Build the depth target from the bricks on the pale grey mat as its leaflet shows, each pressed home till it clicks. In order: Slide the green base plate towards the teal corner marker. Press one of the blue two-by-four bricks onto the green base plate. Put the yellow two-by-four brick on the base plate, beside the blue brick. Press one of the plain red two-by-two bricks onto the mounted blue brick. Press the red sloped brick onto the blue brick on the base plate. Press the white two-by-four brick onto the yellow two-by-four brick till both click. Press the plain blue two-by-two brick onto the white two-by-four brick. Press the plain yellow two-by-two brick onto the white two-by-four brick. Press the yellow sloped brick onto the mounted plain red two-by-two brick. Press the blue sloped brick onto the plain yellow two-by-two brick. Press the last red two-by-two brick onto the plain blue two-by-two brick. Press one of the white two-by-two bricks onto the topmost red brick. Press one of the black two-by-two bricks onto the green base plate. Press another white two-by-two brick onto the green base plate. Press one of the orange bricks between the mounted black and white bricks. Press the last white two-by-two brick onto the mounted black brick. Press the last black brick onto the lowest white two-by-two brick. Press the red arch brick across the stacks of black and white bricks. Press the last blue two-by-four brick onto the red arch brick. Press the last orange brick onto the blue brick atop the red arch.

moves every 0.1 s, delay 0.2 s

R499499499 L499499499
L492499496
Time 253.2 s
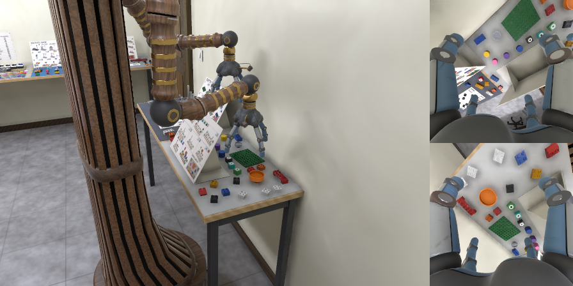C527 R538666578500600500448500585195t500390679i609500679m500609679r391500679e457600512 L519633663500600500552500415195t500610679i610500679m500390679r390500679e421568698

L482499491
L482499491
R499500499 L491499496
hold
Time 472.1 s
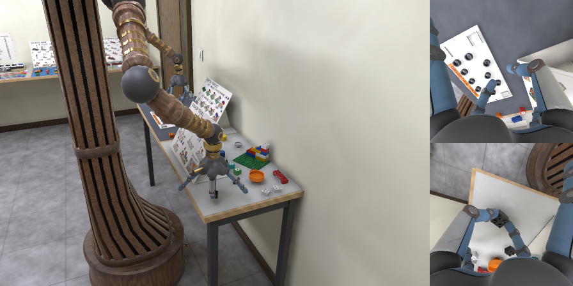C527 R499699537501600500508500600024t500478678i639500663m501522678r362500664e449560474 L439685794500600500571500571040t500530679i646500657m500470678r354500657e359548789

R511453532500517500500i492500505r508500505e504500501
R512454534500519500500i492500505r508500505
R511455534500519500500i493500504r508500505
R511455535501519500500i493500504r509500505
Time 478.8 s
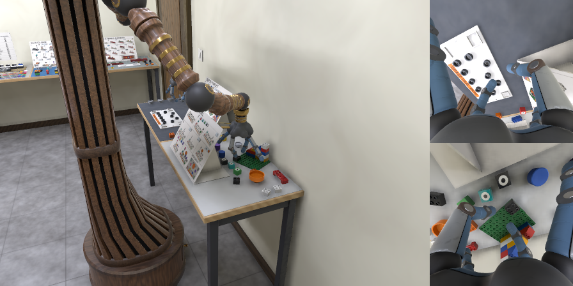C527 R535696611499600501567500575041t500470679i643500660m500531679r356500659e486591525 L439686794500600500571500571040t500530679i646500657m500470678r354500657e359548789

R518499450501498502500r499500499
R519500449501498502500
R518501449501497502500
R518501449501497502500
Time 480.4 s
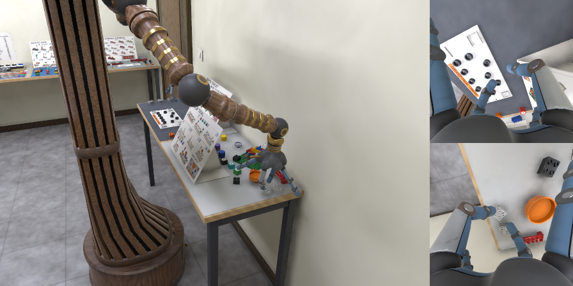C527 R558700549491599507557500582041t500470679i646500658m500531679r354500657e482579505 L439685794500600500571500571040t500530679i646500657m500470678r354500657e359548789

hold
R498506499
R498514500
R499516500
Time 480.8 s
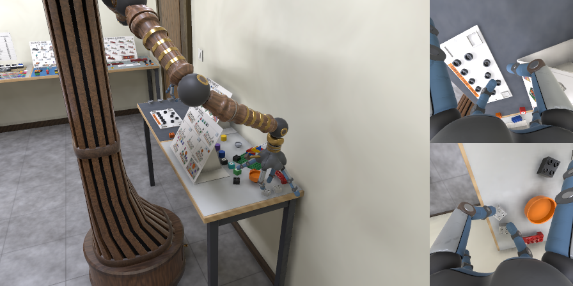C527 R558702549491599506557500582041t500470679i646500658m500531679r354500657e482579506 L439685794500600500571500571040t500530679i646500657m500470678r354500657e359548789

R500514499t500502500m500497500
R499511499t500505500m500495500
R498507500m500495500
R499503500t500505500m500495500
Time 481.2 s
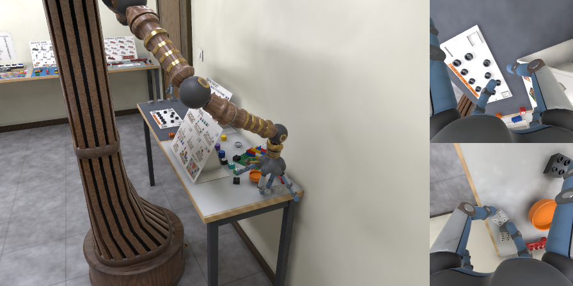C527 R558708549491599507557500582037t500472679i646500658m500529679r354500657e483583510 L439686794500600500571500571040t500530679i646500657m500470678r354500657e359548789

Rt500505500m500495500
Rt500505500m500495500
R500497499t500505497m500492496r501500501
R499490499t500516490i497500503m500475485r506500505e503493496
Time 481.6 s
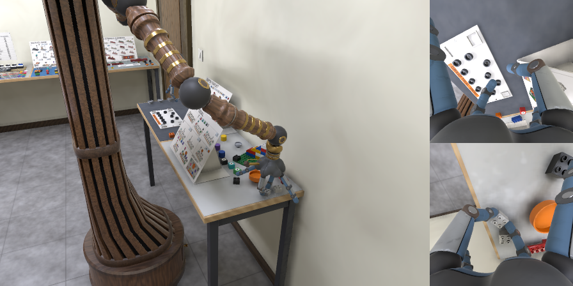C527 R558709550491599506557500582029t500477679i646500658m500525680r354500657e483583510 L439685794500600500571500571040t500530679i646500657m500470678r354500657e359548789

R499482501t500527482i493500506m500460471r508500506
R498474508500501500500t500530479i491500508m500457467r508500506
R495471519i492500507r508500506
R493476535500502500500t500529480i492500506m500458468r508500506
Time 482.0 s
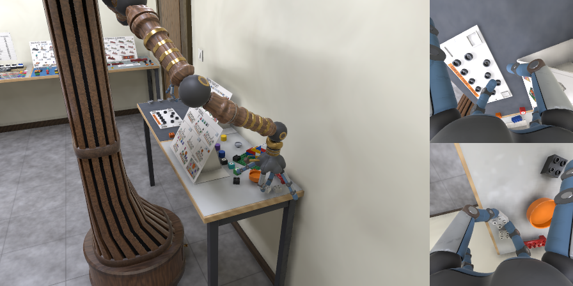C527 R558702551492599506557500582025t500478678i640500663m500523678r361500663e482580506 L439686794500600500571500571040t500530679i646500657m500470678r354500657e359548789

R490485550500503500500t500529481i493500505r508500505e510501510
R488493558500504501500i494500504r508500505e514506519
R488499558500504501500i494500504r508500505e513510524
R489502558501504500500i495500503r508500505e512512527
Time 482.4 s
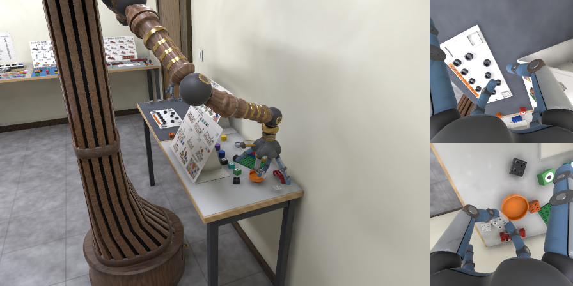C527 R554695571492599506561500579024t500479677i631500669m500523678r371500669e485580509 L439685794500600500571500571040t500530679i646500657m500470678r354500657e359548789

R489503556501504500500i496500503r509500505e512513529
R488506552500503500500i497500502r509500504e511513530
R490508545500503500500e509512530
R493510535t500528481i501500499r504500502e507510526
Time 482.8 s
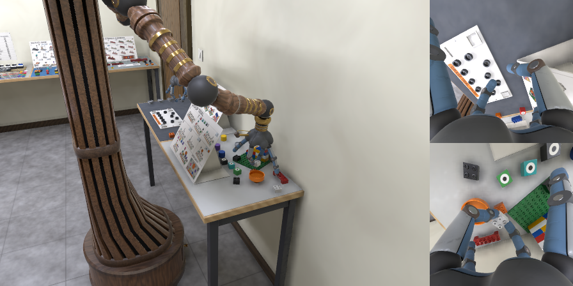C527 R549696596492599506566501575024t500479677i627500673m500523678r381500675e490585521 L439686794500600500571500571040t500530679i646500657m500470678r354500657e359548789

R495512525501501499500e504509522
R496513514501501499500i500500499e501508515
R498512504i498500501
R499508500i496500502
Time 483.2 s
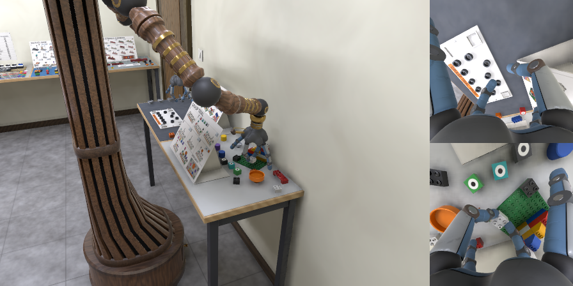C527 R547702609492599507568500574024t500479677i627500672m500523678r384500677e492589530 L439686794500600500571500571040t500530679i646500657m500470678r354500657e359548789

R499505499i494500503
hold
hold
Ri496500502
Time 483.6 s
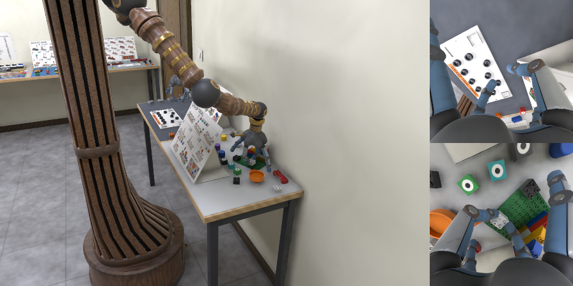C527 R547705609492599507568500574024t500479677i621500675m500523678r384500677e491590531 L439686794500600500571500571040t500530679i646500657m500470678r354500657e359548789

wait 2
R499500499500501500500
R499501499501501500500
R499503499
R500504499
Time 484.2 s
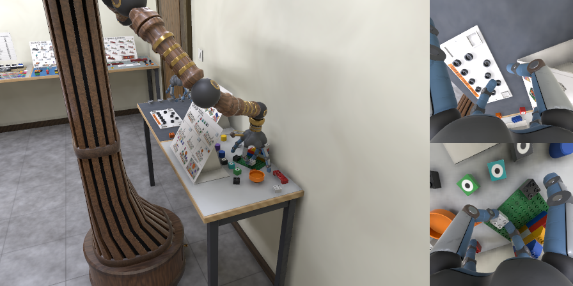C527 R547705609492599507568500573024t500479677i617500677m500523678r384500677e491590531 L439686794500600500571500571040t500530679i646500657m500470678r354500657e359548789

R500504499
R500503499
R499502499
R499501499
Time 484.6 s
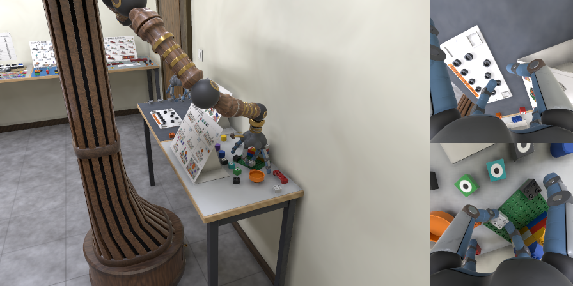C527 R547707609492599508568499573024t500479677i617500677m500523678r384500677e491591532 L439686794500600500571500571040t500530679i646500657m500470678r354500657e359548789

hold
hold
R499501499
R499502499
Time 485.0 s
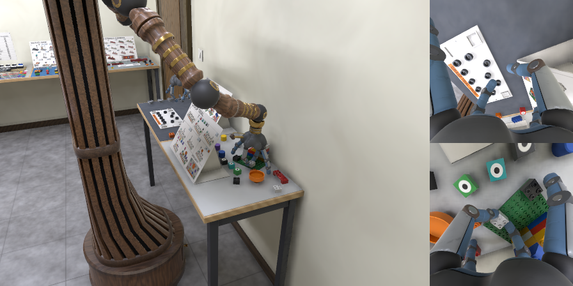C527 R547707609493599508568499573024t500479677i617500677m500523678r384500677e491591532 L439686794500600500571500571040t500530679i646500657m500470678r354500657e359548789

R499504499
R499507499
R500510499
R500511498
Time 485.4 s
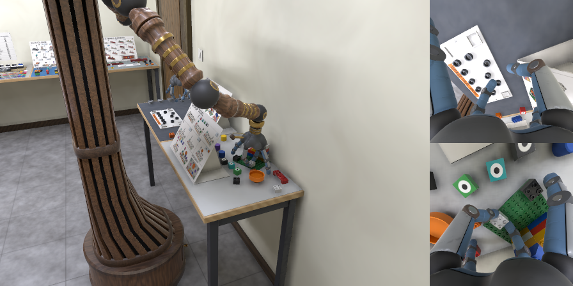C527 R547708609493599508568499573024t500479677i617500677m500523678r384500677e491592533 L439686794500600500571500571040t500530679i646500657m500470678r354500657e359548789

hold
R499510499
hold
hold
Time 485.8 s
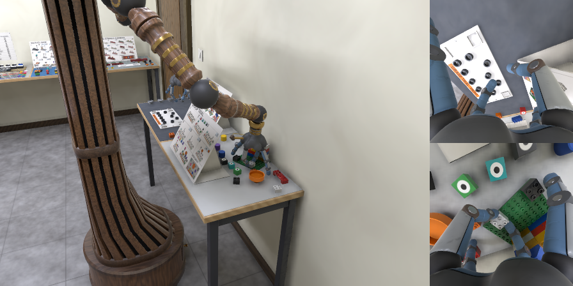C527 R547709609493599508569499573024t500478677i617500677m501522677r384500677e491592534 L438686794500600500571500571040t500530679i646500657m500470678r354500657e359548789

R499507499
R499504499t500523487i499500500m499467479
R499502499t500508496m500488494
R499501499t500499500i501500500m501500500
Ri501500500m500501500
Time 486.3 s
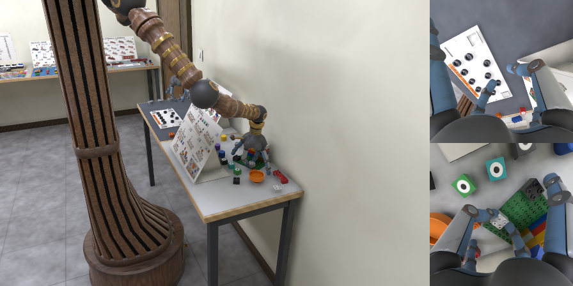C527 R547708609492599508569499573025t500478677i616500677m500522677r384500677e491592533 L439686794500600500571500571040t500530679i646500657m500470678r354500657e359548789

Rt500499499m500501499
R498501498t500499499m500502500
Rt500498499m500503500
R498499498m500503500
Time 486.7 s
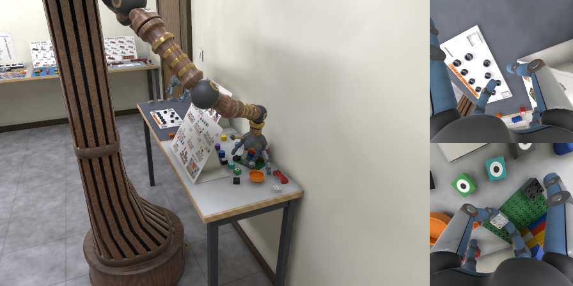C527 R547708609493599508568499573029t500475677i618500677m501524677r384500677e490592533 L439686794500600500571500571040t500530679i646500657m500470678r354500657e359548789

R498497498t500499500
R499493498m500502500
R500489497m501500500e504494496
R501485491500502500500i502500499m500499500r498500499e503492490
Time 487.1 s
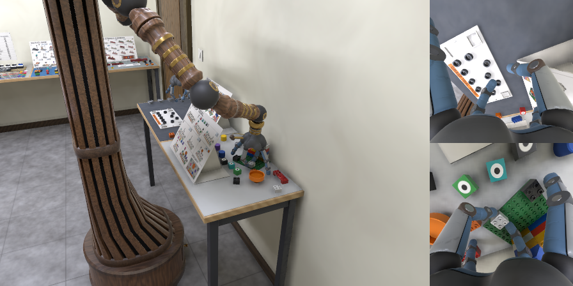C527 R547707609493599508568499573034t500474677i617500677m500527677r384500677e490592532 L439686794500600500571500571040t500530679i646500657m500470678r354500657e359548789

R504482483500505500500t500498501i515500492m500501501r485500492
R506487475500507500500t500497501i517500490m499502501r480500489
R507494470500508501500i515500490r478500486
R506498471500507501500t500498501i507500495m499502501r484500489
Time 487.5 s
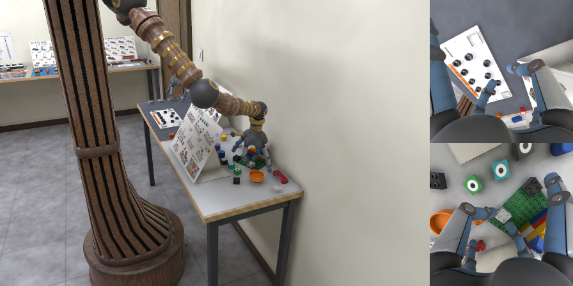C527 R548701604494599508572499569035t500473677i626500673m501528678r377500674e489589525 L439686794500600500571500571040t500530679i646500657m500470678r354500657e359548789

R505499477500505500500i515500488r489500491
R504500484500504500500r493500494
R503500489499503500500i509500492
Ri504500496r497500497
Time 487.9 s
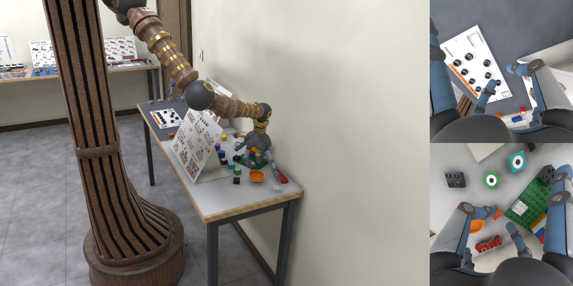C527 R551700593494599509578499562040t500470678i639500664m500529679r357500660e485589520 L439685794500600500571500571040t500530679i646500657m500470678r354500657e359548789

hold
hold
R498493501501500500500r497500497e503496499
R495485505502501501500e503494496
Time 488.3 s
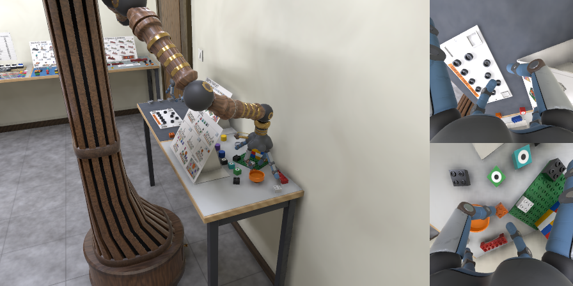C527 R551700591494599508580500561040t500470679i646500658m500530679r359500662e485589520 L439686794500600500571500571040t500530679i646500657m500470678r354500657e359548789

R490482512503501502500r497500497
R484484522504502503500r497500497
R479487532506503505500r497500497
R475490538508504506500r497500497
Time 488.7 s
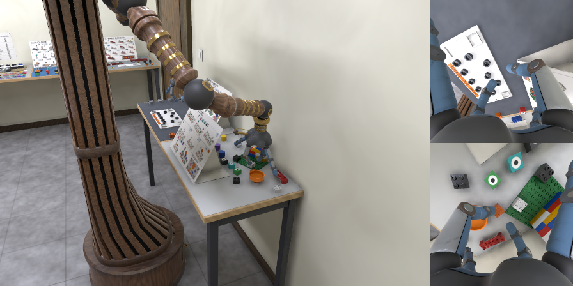C527 R548694595492599512580500559040t500470679i646500657m500530679r360500663e485588518 L439686794500600500571500571040t500530679i646500657m500470678r354500657e359548789

R475494537508504505500e495511510
R477497533507503505500
R481500527506502504500
R484503521505502503500
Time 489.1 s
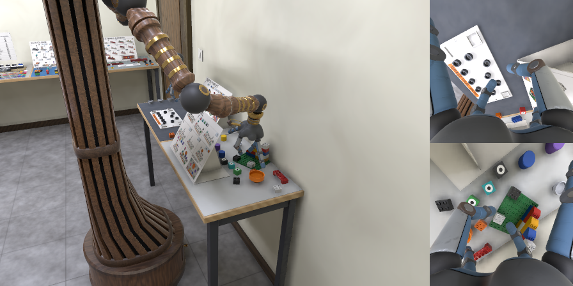C527 R538690612486596522584500555040t500470679i646500657m500530679r363500665e482592522 L439686794500600500571500571040t500530679i646500657m500470678r354500657e359548789

R490505513503501502500r494500495
R495506506502501501500
R498503501
Rr495500496
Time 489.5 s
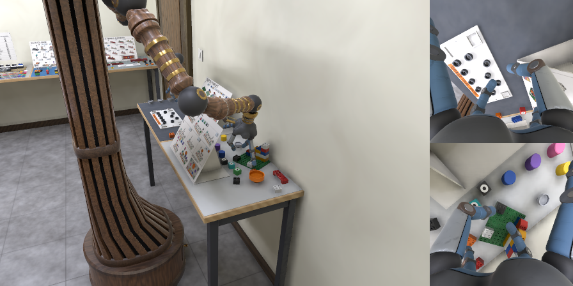C527 R532692621482594528585500553040t500470679i646500657m500530679r362500665e479596525 L439686794500600500571500571040t500530679i646500657m500470678r354500657e359548789

Rr495500496
Rr495500496
R499501499r496500496
R500507498r497500497
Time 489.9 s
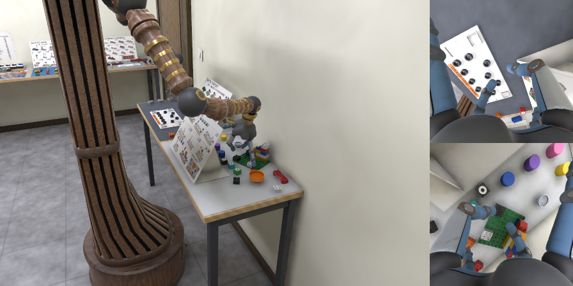C527 R532693621482594529585500552040t500470679i646500657m500530679r357500660e479596525 L439686794500600500571500571040t500530679i646500657m500470678r354500657e359548789

R501513497
R501513497
R500510498
R499506498
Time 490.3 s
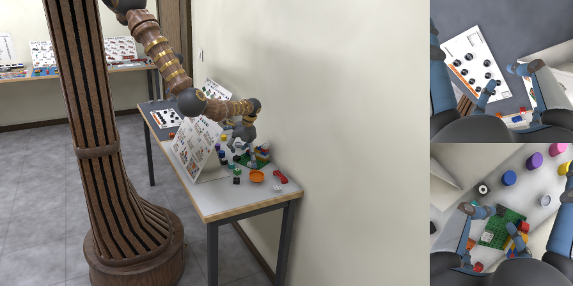C527 R532697621482594529585500552040t500470679i646500657m500530679r354500658e479598526 L439686794500600500571500571040t500530679i646500657m500470678r354500657e359548789

R499503499
R498502499
R497501499
R496501499
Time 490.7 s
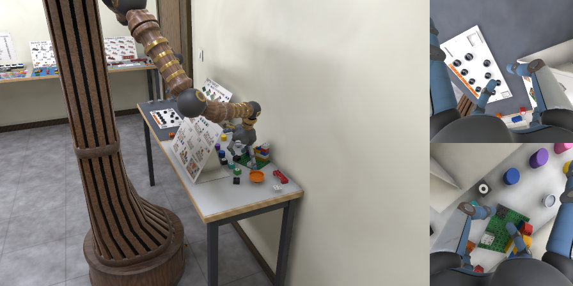C527 R532699621483594528585500552040t500470679i646500657m500530679r354500657e479598527 L439686794500600500571500571040t500530679i646500657m500470678r354500657e359548789

R494501500
R491500499
R489500498r502499502
R490500497e497500496
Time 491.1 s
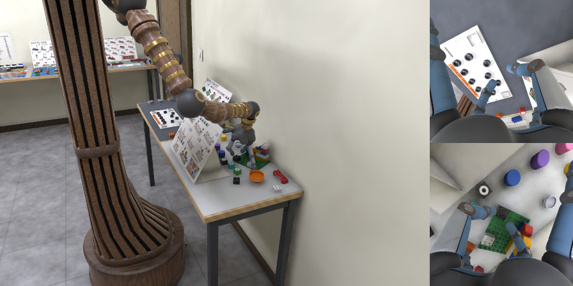C527 R530699621483594528585500552040t500470679i646500657m500530679r353500656e477599526 L439686794500600500571500571040t500530679i646500657m500470678r354500657e359548789

R492500497
Rr502499502
hold
R499500499r502499502
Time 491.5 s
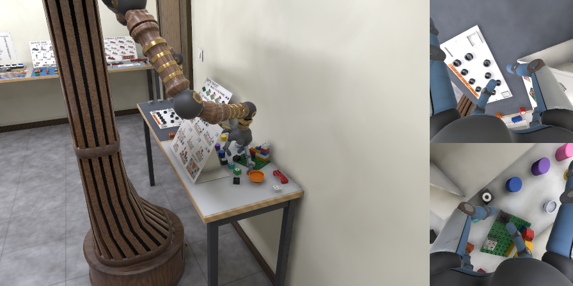C527 R527699620483594528585500552040t500470679i646500657m500530679r353500657e475599524 L439686794500600500571500571040t500530679i646500657m500470678r354500657e359548789

Rr501499501
R499498499
R499492498r500499500
R500485497r502500501
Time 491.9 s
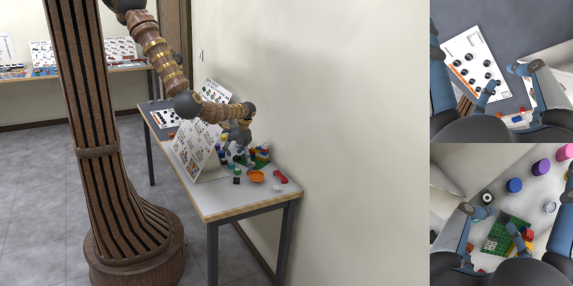C527 R527699620483594528585500552040t500470679i646500657m500530679r353499657e476599524 L439686794500600500571500571040t500530679i646500657m500470678r354500657e359548789

R503478493500500500500r501501500
R507475487498500499500r500501499
R515481475496500497500r495501496
R521492464493500496500r495500496
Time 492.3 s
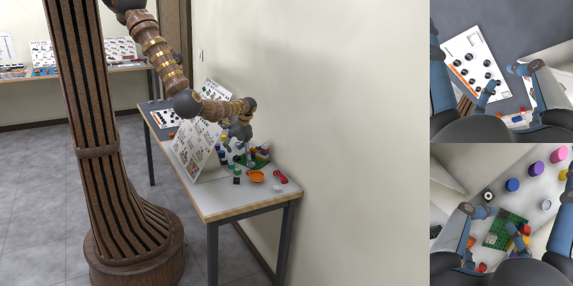C527 R528690617484595527585500552040t500470679i646500657m500530679r359500662e476596520 L439686794500600500571500571040t500530679i646500657m500470678r354500657e359548789

R524502460492501496500e510486490
R524508460492501496500r497500497e510488493
R521512464493501496500r499500499e507492496
R518514469494500496500
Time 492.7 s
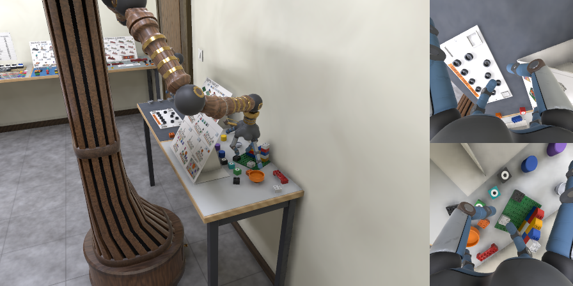C527 R539690600490598517586500551040t500470679i646500657m500530679r355500658e479590515 L439686794500600500571500571040t500530679i646500657m500470678r354500657e359548789

R513516477495500497500
R508517484497501498500
R504514491498500498500
R501509496
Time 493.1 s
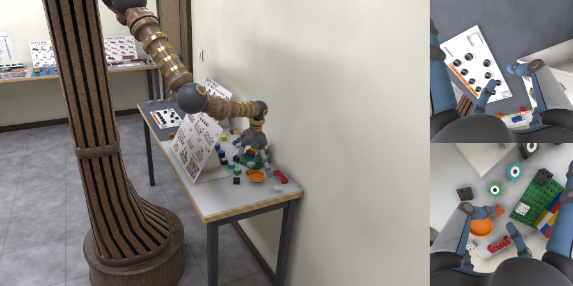C527 R545698590494599510586500551040t500470679i646500657m500530679r354500658e480589515 L439686794500600500571500571040t500530679i646500657m500470678r354500657e359548789

R499505499
hold
hold
hold
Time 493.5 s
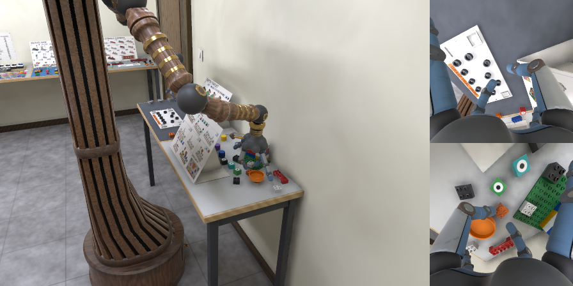C527 R546700589495599509586500551040t500470679i646500657m500530679r354500658e480590516 L439686794500600500571500571040t500530679i646500657m500470678r354500657e359548789

R499506499
R498513499
R498516499
R499514499t500502500m500497500
R499511499t500504500m500495500
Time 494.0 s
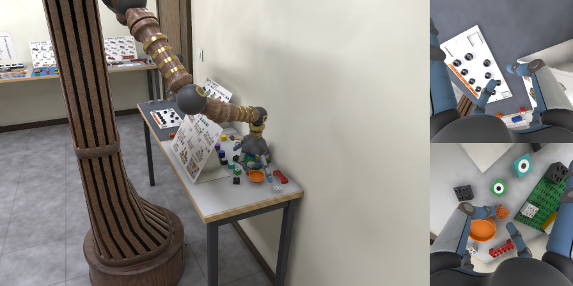C527 R545704589495599509586500551040t500470679i646500657m500530679r354500658e479592518 L439686794500600500571500571040t500530679i646500657m500470678r354500657e359548789

R500507499t500504500
R500503499t500504500m500495500
Rt500504500m500495500
Rt500504500m500495500
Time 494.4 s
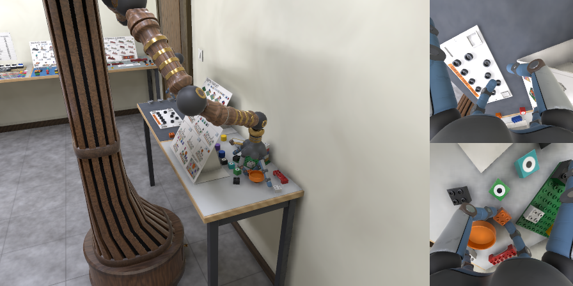C527 R546709589495599509586500551032t500474679i646500657m500525679r354500658e479593520 L439686794500600500571500571040t500530679i646500657m500470678r354500657e359548789

R499498499t500505498i499500501m500492496r501500501
R499492499t500516490i494500505m500475484r504500504e504495498
R500485499t500527482i492500506m500460471r507500506
R499476500t500530479i492500506m500458467r508500507
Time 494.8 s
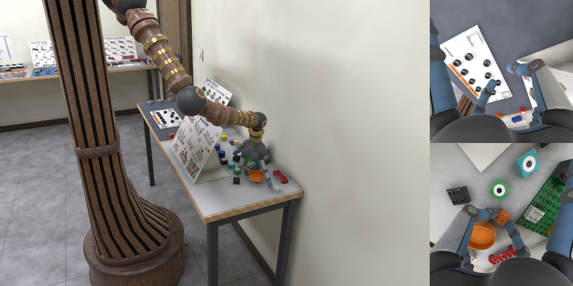C527 R545708589495599509586500551027t500476679i646500658m500523679r354500658e479592519 L439686794500600500571500571040t500530679i646500657m500470678r354500657e359548789

R498469504500499500500i492500506m500459468r510500508
R496466514500495500500t500529481i492500506r507500505
R494469527500491501500i492500505r506500504e518489504
R492483538500488501500i492500505m501458468r504500503e523494517
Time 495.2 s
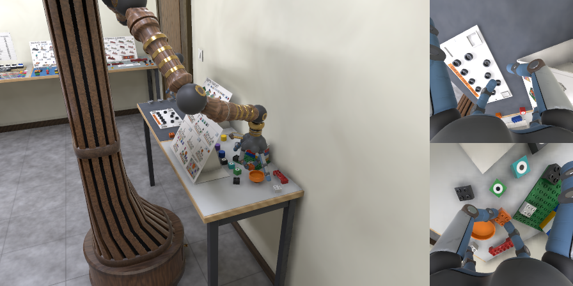C527 R545695592495600509584499554024t500478677i635500666m499522678r366500668e480589515 L439685794500600500571500571040t500530679i646500657m500470678r354500657e359548789

R491499544500486501500i492500505r505500503e522500527
R490512541500488501500i492500504r505500503e518505531
R492519532501490500500i492500504r502500501
R495521519501493500500i493500504r503500502
